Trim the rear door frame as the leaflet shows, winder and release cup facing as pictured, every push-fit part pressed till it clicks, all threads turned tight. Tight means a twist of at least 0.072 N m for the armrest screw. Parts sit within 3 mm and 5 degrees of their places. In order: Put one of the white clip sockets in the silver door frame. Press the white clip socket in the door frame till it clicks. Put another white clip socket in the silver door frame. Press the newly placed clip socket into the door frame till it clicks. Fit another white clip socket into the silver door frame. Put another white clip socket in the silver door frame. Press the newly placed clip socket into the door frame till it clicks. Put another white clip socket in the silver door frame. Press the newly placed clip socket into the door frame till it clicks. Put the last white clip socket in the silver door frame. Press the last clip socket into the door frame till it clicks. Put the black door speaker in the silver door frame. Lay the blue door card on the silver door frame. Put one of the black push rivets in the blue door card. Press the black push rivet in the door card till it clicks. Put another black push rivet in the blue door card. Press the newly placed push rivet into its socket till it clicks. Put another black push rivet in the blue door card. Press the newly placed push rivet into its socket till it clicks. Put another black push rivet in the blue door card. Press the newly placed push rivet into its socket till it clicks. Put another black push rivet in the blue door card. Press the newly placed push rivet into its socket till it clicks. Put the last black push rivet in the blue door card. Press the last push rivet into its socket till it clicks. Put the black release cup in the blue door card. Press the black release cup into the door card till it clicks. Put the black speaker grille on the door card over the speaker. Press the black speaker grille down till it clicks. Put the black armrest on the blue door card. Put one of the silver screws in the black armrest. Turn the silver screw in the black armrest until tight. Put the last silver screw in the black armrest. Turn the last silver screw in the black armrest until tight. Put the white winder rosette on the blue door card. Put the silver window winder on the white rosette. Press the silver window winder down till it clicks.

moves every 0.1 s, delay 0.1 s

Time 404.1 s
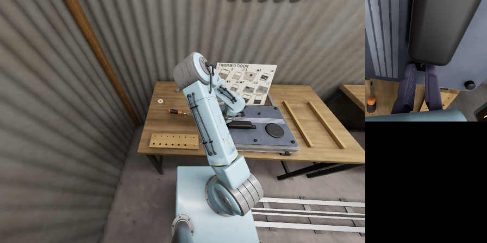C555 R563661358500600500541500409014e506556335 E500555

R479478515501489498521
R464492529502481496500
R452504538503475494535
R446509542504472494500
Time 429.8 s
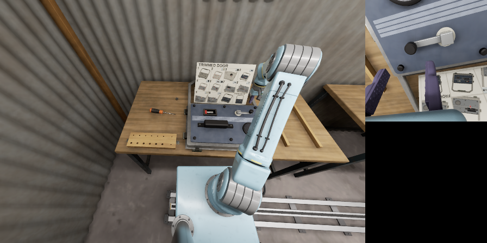C555 R605639387499599483400500505057e575547333 E500555

done
